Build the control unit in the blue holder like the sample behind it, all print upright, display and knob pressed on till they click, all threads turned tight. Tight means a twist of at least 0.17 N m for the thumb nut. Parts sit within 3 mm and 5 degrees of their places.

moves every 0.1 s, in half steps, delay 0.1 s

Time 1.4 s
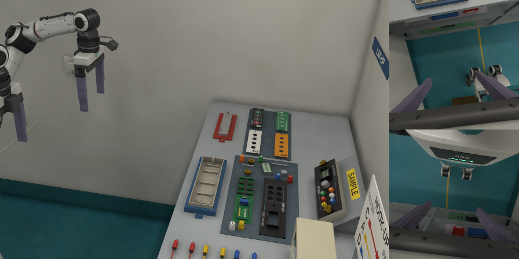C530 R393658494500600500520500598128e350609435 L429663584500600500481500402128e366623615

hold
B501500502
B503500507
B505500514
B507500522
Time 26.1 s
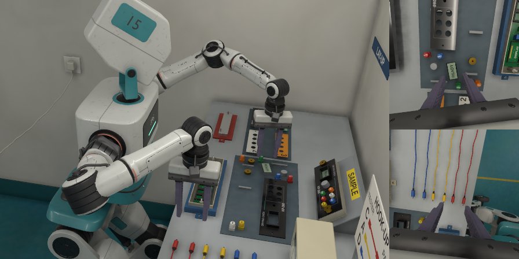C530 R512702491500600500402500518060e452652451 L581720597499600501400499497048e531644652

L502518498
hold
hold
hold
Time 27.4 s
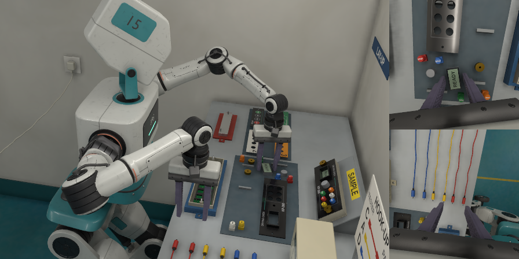C530 R512701491500600500402500518060e452652451 L582732596500600500400500496048e533649652

hold
hold
hold
hold
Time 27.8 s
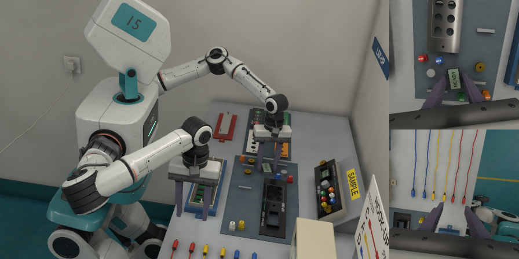C530 R512701491500600500402500518060e452652451 L582732596500600500400500496036e534649652

hold
L498496500
L500476500500500500491
L496452499e488476500
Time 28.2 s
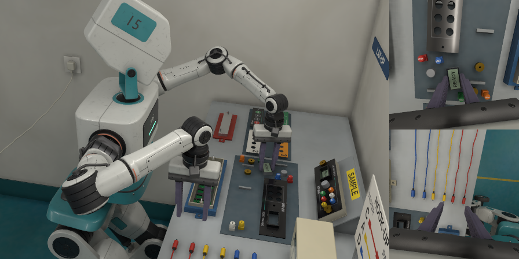C530 R512701491500600500402500518060e452652451 L582731596500600500400500496033e533649652

L473438495500504500500e479462508
L445438490500508500500e475458517
L420460484500510500500e474460525
L401486480500512502500e474466525
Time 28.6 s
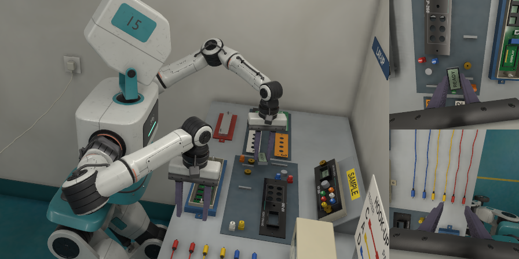C530 R512701491500600500402500518060e452652451 L574718595501600500400501500033e529641654

L392498477500514502500e475472521
L390500478500514502500e479474516
L390500480500514502500e479474510
L392502479498514502500e480476502
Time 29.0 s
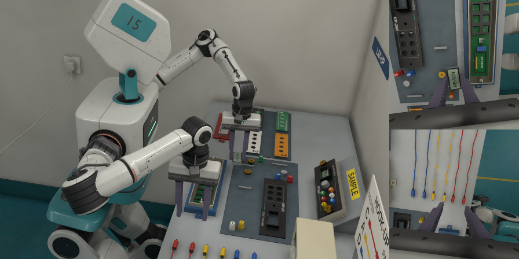C530 R512701491500600500402500518060e452652451 L550718590501600500401501510033e524634658

L403510479498512502500e485480495
L417516483500508502500
L451526491500504502500
L483530497
